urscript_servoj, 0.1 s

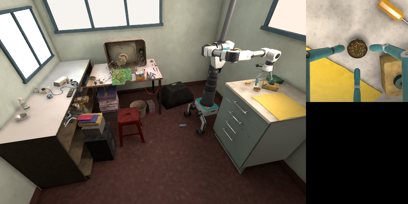R joints 105 7 -92 101 100 -87 4, 497 140 972, 0 0 -100, 0 100 0, 63, tips 0 -38 200, 33 19 200, -33 19 200. Torso joints 316. Base. Camera 1373 -1194 1743, -76 21 -62, 29 96 -3
servoj([1.8259, 0.1290, -1.6097, 1.7712, 1.7540, -1.5200, 0.0628])
rq_move(163)
set_thumb([0.000, -0.038, 0.200])
set_index([0.033, 0.019, 0.200])
set_middle([-0.033, 0.019, 0.200])
set_torso([0.316])
set_base([0.000, 0.000, 0.0000])

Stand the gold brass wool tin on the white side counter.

servoj([1.8136, 0.1268, -1.6202, 1.7714, 1.7398, -1.5100, 0.0641])
rq_move(155)
set_thumb([0.000, -0.043, 0.200])
set_index([0.037, 0.022, 0.200])
set_middle([-0.037, 0.021, 0.200])
set_base([0.000, 0.000, 0.0001])
